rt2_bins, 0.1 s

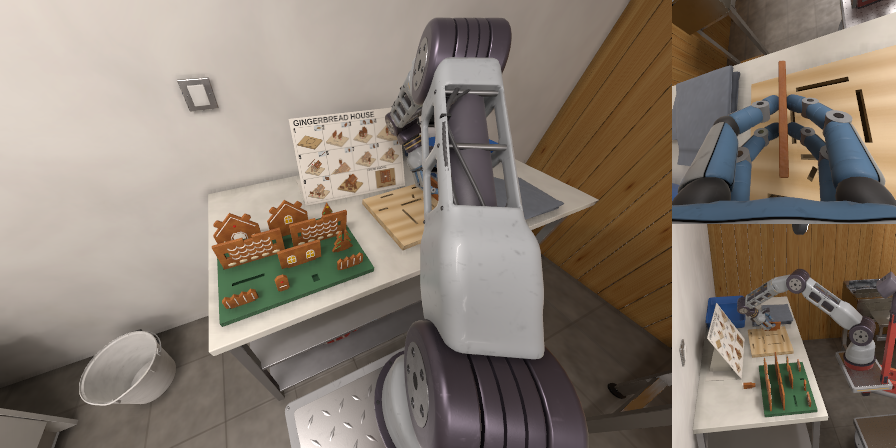R 734 -383 104, -64 -30 -71, -1 92 -38, 3, tips 18 -10 146, 18 9 146, -18 10 146, -18 -9 146. Base. Camera 290 159 531, 67 -27 -69, -38 -93 0

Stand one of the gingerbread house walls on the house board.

0 127 128 127 128 128 128 255 128 128 128 128 128 128 128 128 128 128 128 128 128 128 128
